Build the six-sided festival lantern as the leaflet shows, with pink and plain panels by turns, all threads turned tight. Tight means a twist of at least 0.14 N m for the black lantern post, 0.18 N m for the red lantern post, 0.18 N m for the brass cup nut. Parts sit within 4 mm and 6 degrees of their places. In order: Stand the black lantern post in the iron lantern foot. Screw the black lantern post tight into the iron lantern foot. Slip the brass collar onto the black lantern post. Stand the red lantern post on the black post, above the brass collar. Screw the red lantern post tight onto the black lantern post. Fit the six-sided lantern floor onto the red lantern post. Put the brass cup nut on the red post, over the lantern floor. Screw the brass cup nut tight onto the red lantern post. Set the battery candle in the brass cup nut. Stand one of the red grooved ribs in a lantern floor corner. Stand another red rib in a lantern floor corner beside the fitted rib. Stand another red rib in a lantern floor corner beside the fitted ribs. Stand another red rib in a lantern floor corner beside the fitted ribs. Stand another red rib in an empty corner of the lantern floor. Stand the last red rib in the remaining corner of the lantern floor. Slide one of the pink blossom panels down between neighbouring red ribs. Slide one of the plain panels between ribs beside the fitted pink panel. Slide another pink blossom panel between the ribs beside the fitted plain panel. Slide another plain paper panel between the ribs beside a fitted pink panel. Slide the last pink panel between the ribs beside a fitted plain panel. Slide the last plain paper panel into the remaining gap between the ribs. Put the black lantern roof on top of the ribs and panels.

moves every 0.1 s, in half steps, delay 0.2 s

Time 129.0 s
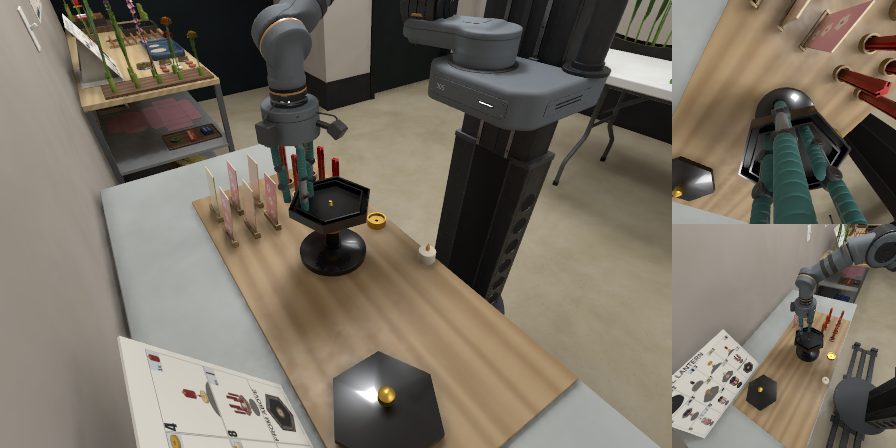C540 R475611408500600500461500592040e507512450

hold
R500490500
R500478500
R500464500e505488505
R500456500
R500460500
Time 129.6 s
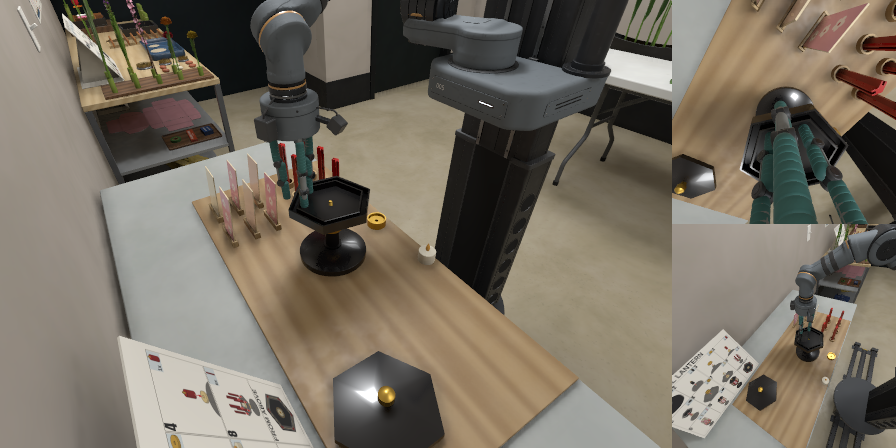C540 R474607408500600500461500592040e508510450

R500474500
R500488500
R500496500
hold
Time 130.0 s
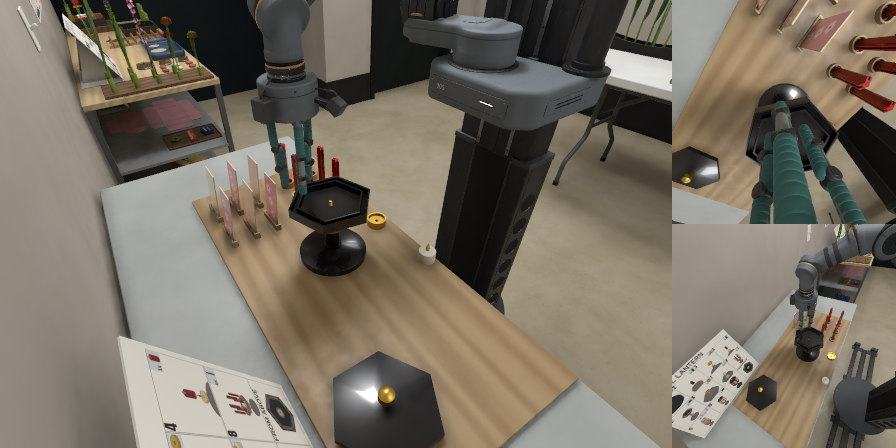C540 R474601408500600500461500592040e509507451

hold
B500499500
B499491500
B499477500
B500461500
